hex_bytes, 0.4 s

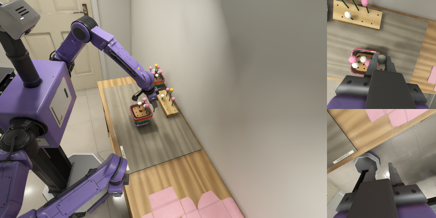R -94 799 256, 0 100 0, 9 0 -100, 40. L 38 766 728, 29 95 13, 40 0 -92, 25. Base. Camera 989, 9 74 67, 99 -12 0

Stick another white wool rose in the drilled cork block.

8008008008008008009256196528AB800800800C42800800800
